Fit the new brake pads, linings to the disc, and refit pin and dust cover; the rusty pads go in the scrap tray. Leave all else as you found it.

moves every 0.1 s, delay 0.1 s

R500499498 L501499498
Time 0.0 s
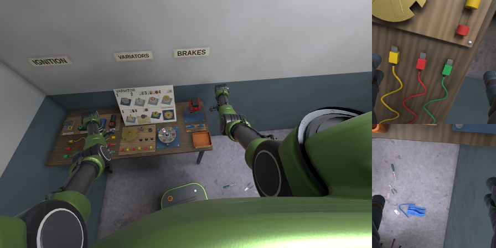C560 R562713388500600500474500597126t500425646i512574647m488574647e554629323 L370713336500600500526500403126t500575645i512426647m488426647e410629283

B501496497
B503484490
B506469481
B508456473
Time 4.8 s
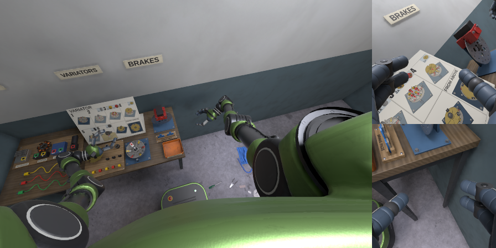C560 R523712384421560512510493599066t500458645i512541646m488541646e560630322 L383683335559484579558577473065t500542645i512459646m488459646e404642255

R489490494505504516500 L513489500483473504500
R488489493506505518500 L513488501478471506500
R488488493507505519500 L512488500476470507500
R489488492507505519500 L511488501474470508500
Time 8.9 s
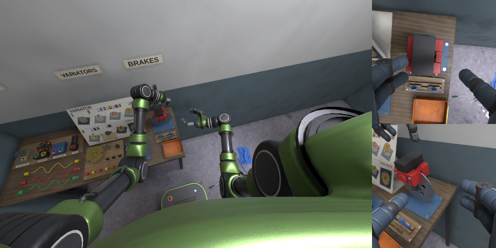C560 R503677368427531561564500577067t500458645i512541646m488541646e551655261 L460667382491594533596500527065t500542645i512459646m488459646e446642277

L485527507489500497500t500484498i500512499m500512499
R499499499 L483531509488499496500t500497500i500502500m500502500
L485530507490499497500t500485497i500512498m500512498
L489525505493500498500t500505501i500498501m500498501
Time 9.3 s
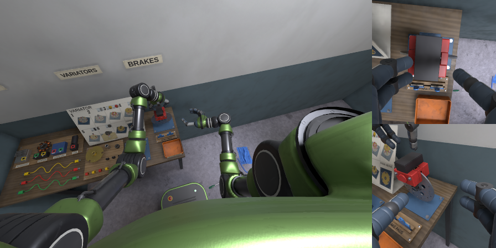C560 R503677368427531561564500577067t500458645i512541646m488541646e551655262 L457674384493597524596500527048t500532644i512466646m488466646e444640281

L494520502496500499500
L497518500
L499516499
L499514499t500496500i500505500m500505500
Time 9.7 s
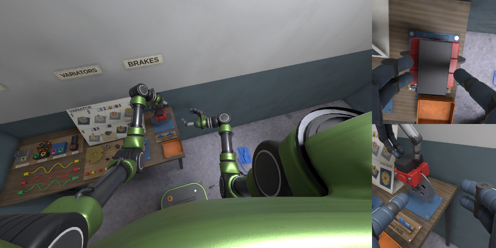C560 R503677368427531561564500577067t500458645i512541646m488541646e551655261 L454682385495598517596500527053t500535645i512465647m488465647e443637284

L499511499t500488500i500512500m500512500
L499507499500500500500t500491500i500508500m500508500
Lt500491498i500508498m500508498
Lt500480493i500516495m500516495
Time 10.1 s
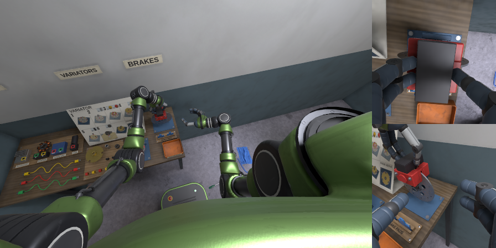C560 R503677368427531561564500577067t500458645i512541646m488541646e551655261 L454686385495598517596500527041t500529646i512472647m488471647e443637284

Lt500468486i500526491m500526491
Lt500466484i500527490m500527490
Lt500465484i500529490m500529490
hold
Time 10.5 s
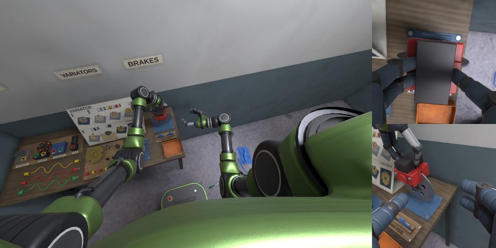C560 R503677368427531561564500577067t500458645i512541646m488541646e551655261 L454686385495598517596500527037t500527644i512473646m488473646e442637284

L499499498
L499495498
L499490498
L500485498
L499481498
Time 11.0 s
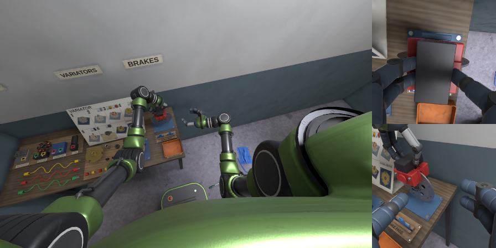C560 R503677368427531561564500577067t500458645i512541646m488541646e551655261 L454685385495598517596501527037t500527644i512473646m488473646e442637284

L498475497
L494471493
L484477481
L471488468
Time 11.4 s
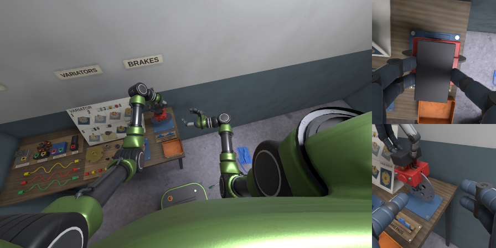C560 R503677368427531561564500577067t500458645i512541646m488541646e551655261 L453679385495598517596500527037t500527644i512473646m488472646e442637285

L461500456
L456509450
L457522451
L461535456
